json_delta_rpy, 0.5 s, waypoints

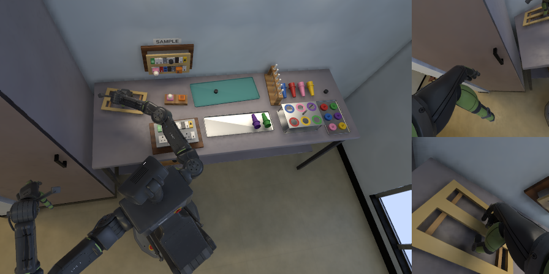R 705 -200 14, 0 0 -100, 73 -69 0, 22, tips 16 21 107, 17 72 107, 6 44 74, -10 40 66, -22 39 60. L 303 358 305, 0 0 -100, -100 0 0, 96, tips 15 12 123, 21 -106 124, 4 -106 125, -13 -107 122, -28 -104 102. Base. Camera -202 59 1377, 27 -35 -90, -63 -77 11

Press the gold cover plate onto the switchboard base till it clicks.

{"right": {"position": {"x": 0.5, "y": -1.3, "z": -2.3}, "grip": 0.05, "thumb": {"thumb_x": 1.0, "thumb_y": 12.0, "thumb_z": 0.0}, "index": {"index_x": 1.0, "index_y": -11.0, "index_z": 1.0}, "middle": {"middle_x": 0.0, "middle_y": 0.0, "middle_z": -0.8}, "ring": {"ring_x": 0.0, "ring_y": 0.0, "ring_z": 0.1}, "little": {"little_x": 0.2, "little_y": 0.0, "little_z": 0.1}}, "left": {"position": {"x": 0.1, "y": 0.1, "z": -0.1}, "rotation": {"roll": -0.1, "pitch": 0.0, "yaw": 0.0}}, "base": {"forward": 0.0, "left": -0.1, "turn_left": 0.0}}
